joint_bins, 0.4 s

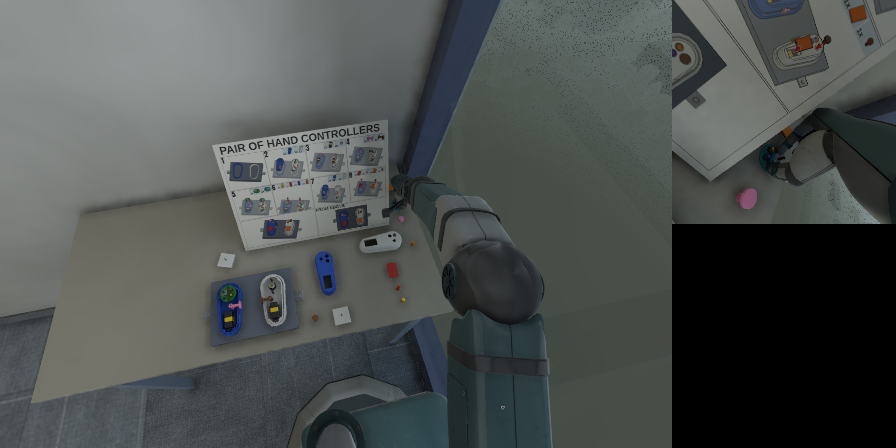R joints -74 62 71 8 -19, 258 690 17, 20 0 -98, 2 100 0, 6, tips 15 32 124, 16 62 125, 6 43 75. Torso joints 579. Base. Head 77 60. Camera -45 238 764, 11 48 -87, 98 -22 0

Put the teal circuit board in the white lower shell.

128 128 127 128 128 0 128 128 128 128 127 128 128 128 128 128 128 128 128 128 128
